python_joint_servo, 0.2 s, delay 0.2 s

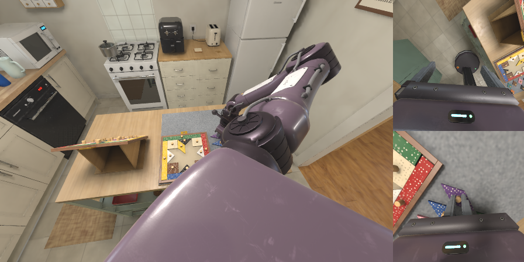R joints 52 104 -105 101 -27 0 -90, 243 -562 36, 17 -1 -99, -9 -100 0, 13. L joints 147 27 -137 90 -78 48 137, 510 222 452, 0 0 -100, 0 -100 0, 110. Torso joints 914. Base. Head -57 52. Camera 95 -65 718, 33 -51 -79, -84 -54 0
right.servo_j([0.902, 1.820, -1.836, 1.756, -0.470, 0.003, -1.570])
right.gripper.move(0.013)
left.servo_j([2.561, 0.472, -2.390, 1.563, -1.363, 0.842, 2.383])
left.gripper.move(0.110)
torso.move(0.914)
base.move(0.000, 0.000, 0.000)
head.move(-0.995, 0.913)

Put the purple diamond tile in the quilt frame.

right.servo_j([0.921, 1.905, -1.734, 1.876, -0.592, -0.029, -1.521])
right.gripper.move(0.008)
left.servo_j([2.561, 0.472, -2.391, 1.562, -1.363, 0.842, 2.381])
